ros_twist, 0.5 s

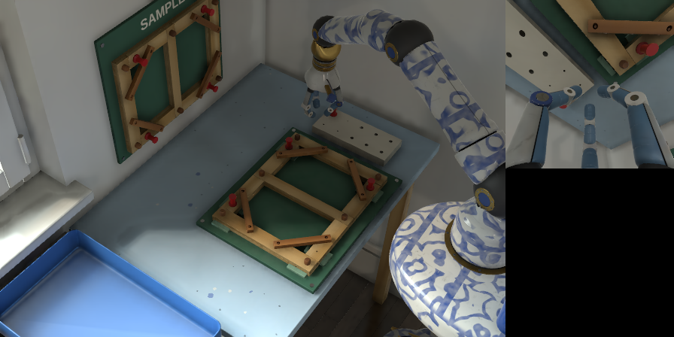R 609 -238 77, 2 1 -100, 96 28 2, 27, tips 0 -22 146, 19 11 146, -18 11 146. Base. Camera -96 1017 1352, 41 -56 -72, -81 -59 0

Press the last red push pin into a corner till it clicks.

twist: {linear: {x: -0.017, y: -0.128, z: -0.027}, angular: {x: 0.00, y: 0.04, z: -0.03}}
gripper: {position: 0.029}
thumb: {thumb_x: 0.000, thumb_y: 0.000, thumb_z: 0.000}
index: {index_x: 0.000, index_y: 0.000, index_z: 0.000}
middle: {middle_x: 0.000, middle_y: 0.000, middle_z: 0.000}
cmd_vel: {linear: {x: 0.000, y: 0.000}, angular: {z: 0.000}}
